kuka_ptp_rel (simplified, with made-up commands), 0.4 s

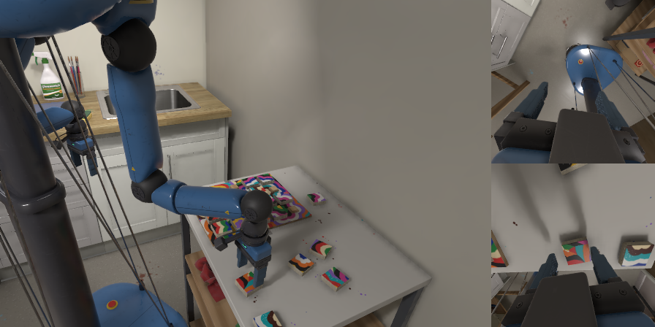R joints 81 -4 109 1 -106 -59, 132 -532 896, 1 3 -100, -38 -93 -3, 66. L joints 7 -49 143 0 -94 -7, 147 223 934, 0 0 -100, 0 -100 0, 94. Torso joints 774. Base. Camera -391 -838 1571, 73 47 -49, 56 -83 5

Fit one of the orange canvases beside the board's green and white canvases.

R: PTP_REL {A1 1.36, A2 -0.05, A3 -0.36, A4 -0.03, A5 1.17, A6 -3.86}
L: PTP_REL {A1 -0.53, A2 -0.12, A3 0.07, A4 -0.03, A5 0.08, A6 0.52}
